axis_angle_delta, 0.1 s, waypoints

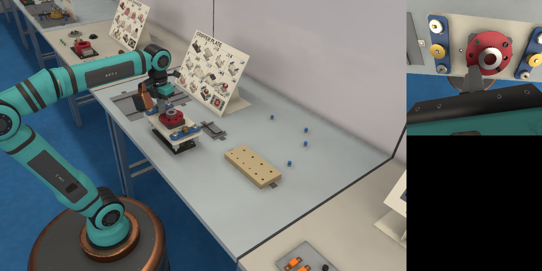R 369 97 988, 1 0 -100, 52 -86 1, 0. Base. Camera 110 -1021 1700, 29 75 -59, 93 -37 -1

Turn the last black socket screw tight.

rotation: 0.04 0.39 -0.92 0.4
base: 0.0 -0.1 0.0
